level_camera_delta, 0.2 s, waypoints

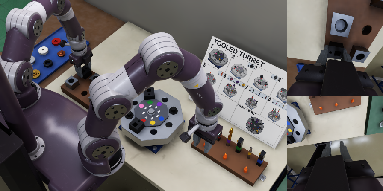R 149 1104 687, -1 100 0, 77 0 -64, 31. L -322 1296 1214, 0 100 -1, -64 0 -77, 44. Base. Camera 1362, -3 77 63, 100 4 0

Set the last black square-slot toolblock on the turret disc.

R500500501500500500500 L500482501500501500488 B500500500
